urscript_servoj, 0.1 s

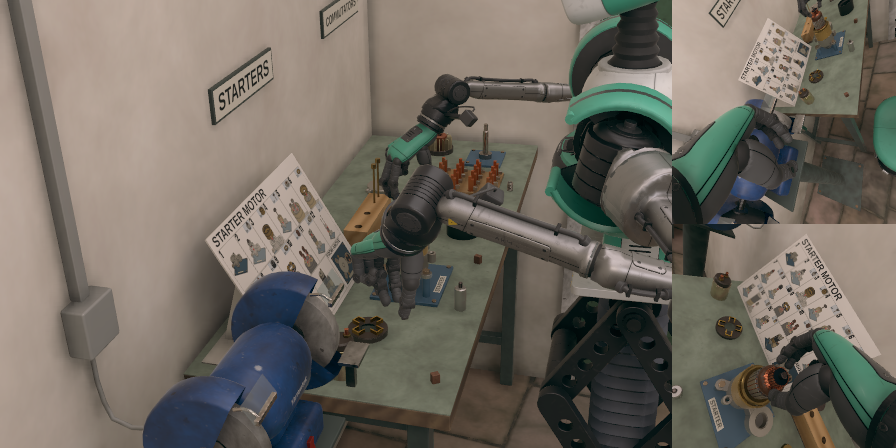R joints 8 65 -12 123 70 -63 -5, 412 -239 222, 0 1 -100, 77 64 0, 37, tips 14 21 125, 24 73 125, 6 73 125, -10 41 64, -22 39 59. L joints 102 120 -90 130 116 -72 -41, 273 370 343, 0 -1 -100, -64 77 -1, 24, tips 15 -27 124, 23 -67 125, 6 -66 125, -10 -41 66, -21 -39 60. Torso joints 394. Base. Camera 2 1356 956, 30 -85 -44, -95 -31 -5
servoj([0.1395, 1.1299, -0.2169, 2.1426, 1.2169, -1.0948, -0.0872]) # right
rq_move(157) # right
set_thumb([0.014, 0.021, 0.125]) # right
set_index([0.024, 0.073, 0.125]) # right
set_middle([0.006, 0.073, 0.125]) # right
set_ring([-0.010, 0.041, 0.064]) # right
set_little([-0.022, 0.039, 0.059]) # right
servoj([1.7775, 2.0991, -1.5732, 2.2718, 2.0252, -1.2579, -0.7234]) # left
rq_move(190) # left
set_thumb([0.015, -0.027, 0.124]) # left
set_index([0.023, -0.067, 0.125]) # left
set_middle([0.006, -0.066, 0.125]) # left
set_ring([-0.010, -0.041, 0.066]) # left
set_little([-0.021, -0.039, 0.060]) # left
set_torso([0.394])
set_base([0.000, 0.000, 0.0000])

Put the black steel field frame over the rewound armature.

servoj([0.1646, 1.1740, -0.1578, 2.1565, 1.3105, -1.1423, -0.1042]) # right
rq_move(82) # right
set_thumb([0.015, 0.004, 0.125]) # right
set_index([0.024, 0.090, 0.125]) # right
set_middle([0.006, 0.090, 0.125]) # right
set_ring([-0.010, 0.041, 0.065]) # right
set_little([-0.021, 0.039, 0.059]) # right
servoj([1.7777, 2.0997, -1.5729, 2.2727, 2.0251, -1.2579, -0.7231]) # left
set_middle([0.006, -0.067, 0.125]) # left
